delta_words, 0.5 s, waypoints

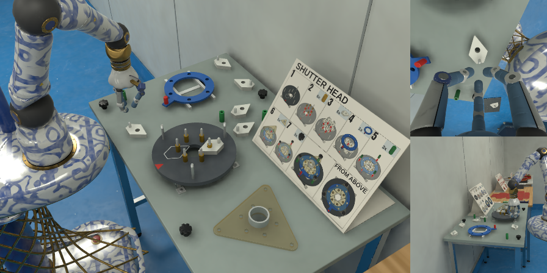R -288 884 1091, -3 100 -2, -96 -4 -27, 21, tips 0 -18 146, 16 9 146, -16 9 146. Base. Camera 994, -3 69 73, 100 4 0

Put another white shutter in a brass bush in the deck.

R left 8 down 32 away 4 tipleft 1 open 1i500500500m500500500 B500500500
